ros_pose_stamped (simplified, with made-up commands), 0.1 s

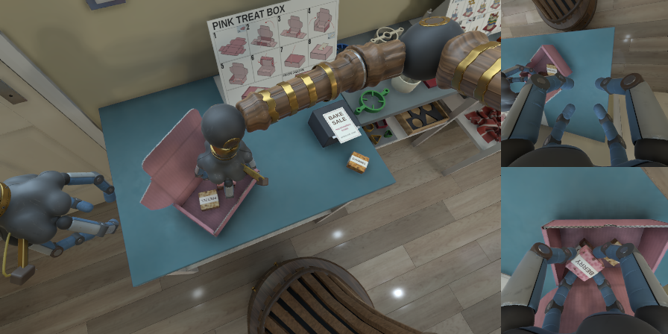R 610 -87 79, 7 1 -100, 57 82 5, 50, tips 0 -34 179, 36 0 179, 0 35 179, -34 0 178. L 689 201 217, -15 -27 -95, -33 92 -21, 63, tips 0 41 179, 41 0 179, 0 -42 179, -42 0 179. Base. Camera 388 53 763, 26 -28 -93, -71 -71 2
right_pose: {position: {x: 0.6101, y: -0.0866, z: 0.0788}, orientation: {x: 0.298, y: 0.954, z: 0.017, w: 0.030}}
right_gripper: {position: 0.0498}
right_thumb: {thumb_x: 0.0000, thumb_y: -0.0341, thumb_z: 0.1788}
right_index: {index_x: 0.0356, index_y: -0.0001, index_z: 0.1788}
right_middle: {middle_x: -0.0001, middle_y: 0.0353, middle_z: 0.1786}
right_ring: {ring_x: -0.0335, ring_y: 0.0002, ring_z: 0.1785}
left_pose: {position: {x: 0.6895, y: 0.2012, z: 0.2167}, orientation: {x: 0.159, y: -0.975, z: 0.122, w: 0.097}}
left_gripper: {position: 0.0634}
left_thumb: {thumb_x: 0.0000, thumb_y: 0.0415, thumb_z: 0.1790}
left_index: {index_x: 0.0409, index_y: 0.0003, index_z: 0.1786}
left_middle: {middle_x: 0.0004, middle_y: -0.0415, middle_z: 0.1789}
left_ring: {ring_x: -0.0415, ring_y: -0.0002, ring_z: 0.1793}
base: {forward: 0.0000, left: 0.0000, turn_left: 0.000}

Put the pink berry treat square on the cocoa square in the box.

right_pose: {position: {x: 0.6177, y: -0.0854, z: 0.0549}, orientation: {x: 0.298, y: 0.954, z: 0.018, w: 0.032}}
right_gripper: {position: 0.0349}
right_thumb: {thumb_x: 0.0000, thumb_y: -0.0265, thumb_z: 0.1758}
right_index: {index_x: 0.0236, index_y: -0.0001, index_z: 0.1741}
right_middle: {middle_x: -0.0001, middle_y: 0.0239, middle_z: 0.1740}
right_ring: {ring_x: -0.0223, ring_y: 0.0003, ring_z: 0.1741}
left_pose: {position: {x: 0.6899, y: 0.2013, z: 0.2164}, orientation: {x: 0.159, y: -0.975, z: 0.122, w: 0.097}}
left_gripper: {position: 0.0635}
left_index: {index_x: 0.0412, index_y: 0.0005, index_z: 0.1786}
left_middle: {middle_x: 0.0004, middle_y: -0.0417, middle_z: 0.1788}
left_ring: {ring_x: -0.0417, ring_y: -0.0002, ring_z: 0.1793}
